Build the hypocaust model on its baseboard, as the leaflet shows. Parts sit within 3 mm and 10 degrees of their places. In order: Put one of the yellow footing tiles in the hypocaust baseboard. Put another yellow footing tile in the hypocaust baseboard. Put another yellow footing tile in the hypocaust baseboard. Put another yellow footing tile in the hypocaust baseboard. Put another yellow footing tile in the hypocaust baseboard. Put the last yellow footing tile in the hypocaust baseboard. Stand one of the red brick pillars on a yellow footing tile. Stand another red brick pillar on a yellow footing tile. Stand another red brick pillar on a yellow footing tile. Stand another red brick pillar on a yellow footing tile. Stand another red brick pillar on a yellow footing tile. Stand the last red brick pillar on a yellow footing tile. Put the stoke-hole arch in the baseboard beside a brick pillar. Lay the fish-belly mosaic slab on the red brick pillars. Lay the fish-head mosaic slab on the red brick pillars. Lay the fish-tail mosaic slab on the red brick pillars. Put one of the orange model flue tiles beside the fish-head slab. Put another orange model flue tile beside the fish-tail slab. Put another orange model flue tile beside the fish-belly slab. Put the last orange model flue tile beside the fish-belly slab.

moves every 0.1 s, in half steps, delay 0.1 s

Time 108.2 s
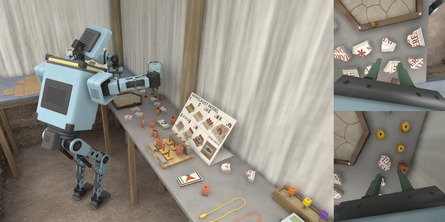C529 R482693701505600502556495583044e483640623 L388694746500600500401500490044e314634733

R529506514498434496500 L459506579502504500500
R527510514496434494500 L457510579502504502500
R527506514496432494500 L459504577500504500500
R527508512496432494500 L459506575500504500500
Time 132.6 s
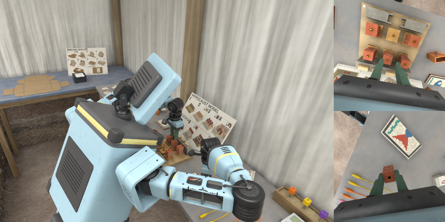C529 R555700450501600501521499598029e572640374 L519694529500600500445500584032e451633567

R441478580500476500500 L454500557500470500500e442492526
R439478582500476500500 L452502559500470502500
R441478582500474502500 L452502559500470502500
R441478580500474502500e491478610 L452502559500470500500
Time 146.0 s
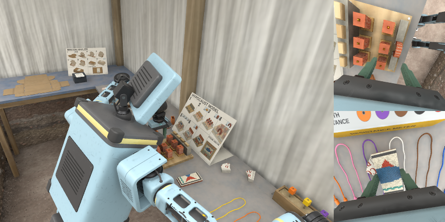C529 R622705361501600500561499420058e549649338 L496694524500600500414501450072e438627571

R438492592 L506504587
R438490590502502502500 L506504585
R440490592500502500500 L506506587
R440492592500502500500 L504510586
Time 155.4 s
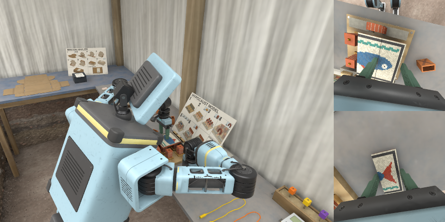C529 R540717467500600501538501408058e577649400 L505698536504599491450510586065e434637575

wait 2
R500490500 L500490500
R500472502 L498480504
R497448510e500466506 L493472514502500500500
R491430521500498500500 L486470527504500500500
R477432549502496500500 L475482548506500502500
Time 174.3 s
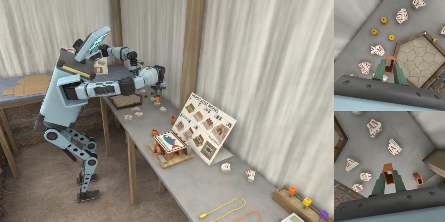C529 R490682641500600500600500493023e443637581 L440682727520597488447500415023e359630770

L517484399500510500500
L516486409500508500500
L512496433
L507508460498502500500
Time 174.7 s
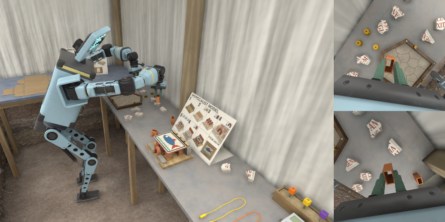C529 R490682641500600500600500493023e443636581 L443679706519597486442500419023e371627761

L503508482
hold
hold
hold
B500499499
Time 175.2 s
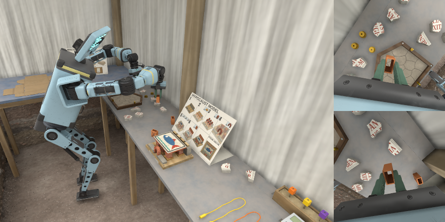C529 R490682641500600500600500493023e443636581 L444680703519597486441499419023e374627759

B501496498
B503491495
B504485492
B505480490
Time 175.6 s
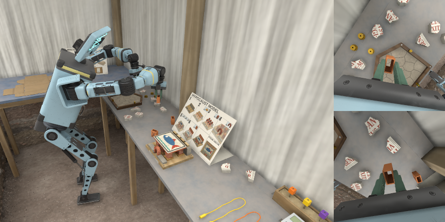C529 R492682637500600500600500492023e444636578 L446680700519597485441499420023e375627757

B506476488
B506472485
B507469483
B508467483
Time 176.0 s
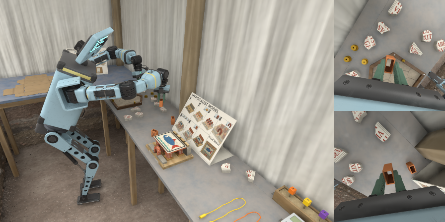C529 R498682621500600500599500488023e447636565 L455680685518597484437499422023e385627746

B509465482
B509463481
B509463480
B508463480
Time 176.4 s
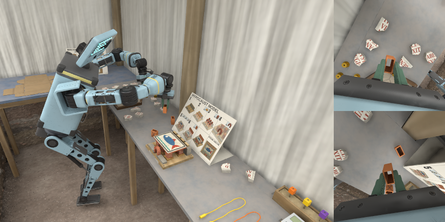C529 R506682598500600500598500482023e452636545 L466680664517597484433499426023e400627729

B508464481
B508465482
B508468483
B507471484
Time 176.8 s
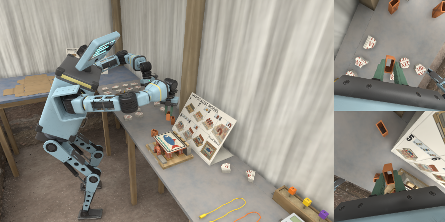C529 R512682574500600500597500477023e455636524 L476680642516597483429499430023e414627711

B506474486
B505478489
B505483491
B504488493
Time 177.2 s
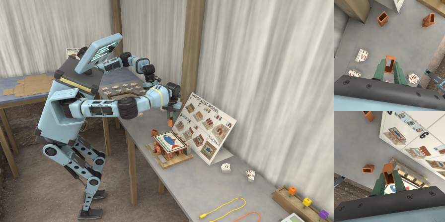C529 R515682557500600500596500473023e456636509 L482680627516597482426499432023e423627697

B502492496
hold
B502497498
B505492495
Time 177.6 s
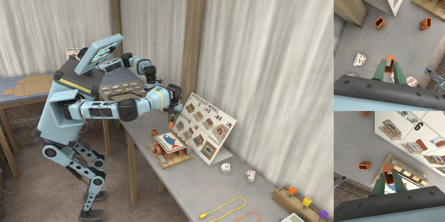C529 R516682553500600500596500472023e457636504 L484680623515597482426499433023e426627693

B508486492
L504502494 B511481489
B514476486
B517471484
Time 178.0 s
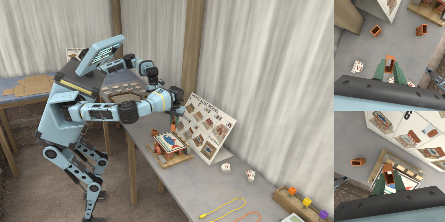C529 R519682542500600500595500469023e459636497 L489680613515597481424499435023e433627686

B518468482
B520466481
B521465480
B521464479
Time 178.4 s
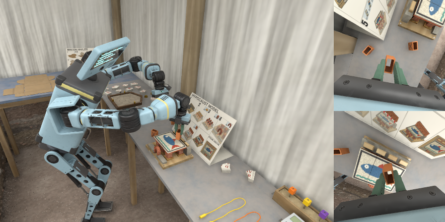C529 R527682520500600500593500464023e463636479 L501680593514597481420499440023e447627669

B521463478
B520464479
B519466481
B518468482
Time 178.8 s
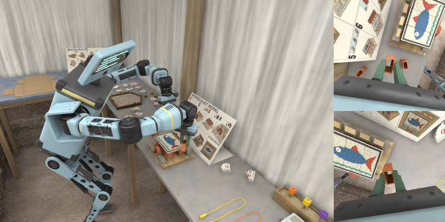C529 R533682494500600500591500458023e467636457 L512680568513597480417499445023e464627648

B517472484
B515476486
B512480488
B508485491
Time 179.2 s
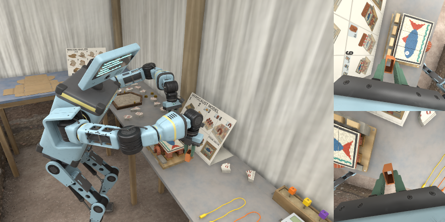C529 R538682475500600500589500454023e470636440 L519680550512597479414499449023e476627631

B505491495
B502496498
hold
hold
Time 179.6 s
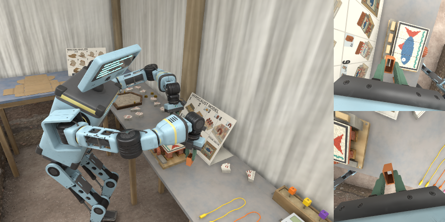C529 R538682469500600500588500453023e470636434 L521680545511597479413499450023e480627625

hold
hold
hold
hold
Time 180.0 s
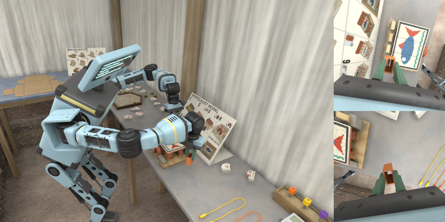C529 R538682470500600500588500453023e470636434 L521680545511597479413499450023e479627625

hold
L504508504
L508520507500500498500
L508530507500498498500
L506534506500498498500
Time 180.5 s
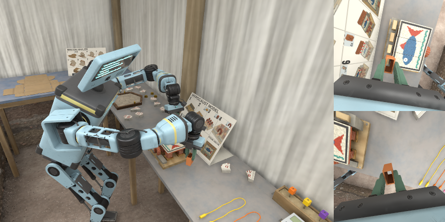C529 R538682470500600500588500453023e470636434 L522683546512597479413500450023e480628625

L504530504
L502522500
L500518500
L500518500498500500510
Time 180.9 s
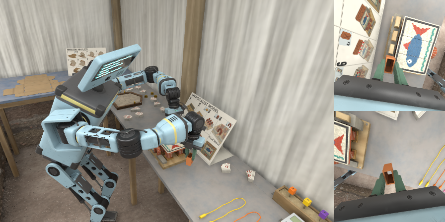C529 R538682470500600500588500453023e470636434 L523688546513597479414501449023e480631626

hold
L502504500
hold
hold
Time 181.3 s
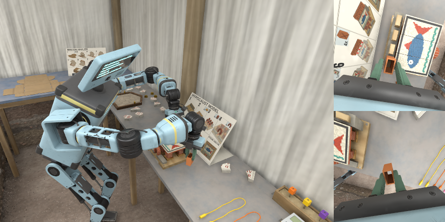C529 R538682470500600500588500453023e470636434 L523691546513597478414500449033e480633626

hold
R501500514500492500500 L500486500
R500500532500482500500 L500472500502500500505
R500500558500466500500 L499458508502502500500
R501500580500450500500 L497456520502504500500
